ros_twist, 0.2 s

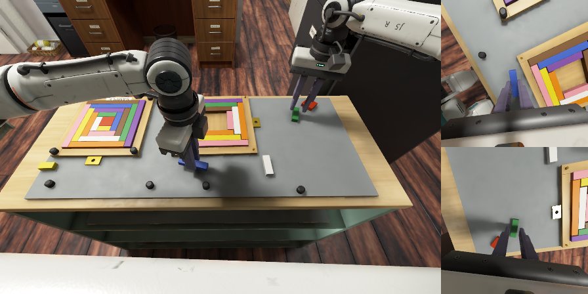R 593 -230 53, 0 0 -100, 25 97 0, 26. L 388 80 47, 0 -1 -100, 97 -23 0, 18. Base. Head 2 55. Camera 142 2 461, 58 2 -82, 3 -100 0

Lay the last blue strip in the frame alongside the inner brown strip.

right_twist: {linear: {x: 0.000, y: 0.000, z: 0.000}, angular: {x: 0.00, y: 0.00, z: 0.00}}
right_gripper: {position: 0.026}
left_twist: {linear: {x: 0.068, y: -0.018, z: 0.085}, angular: {x: 0.04, y: -0.14, z: 0.13}}
left_gripper: {position: 0.000}
cmd_vel: {linear: {x: 0.000, y: 0.000}, angular: {z: 0.00}}
head: {pan: 0.00, tilt: 0.00}
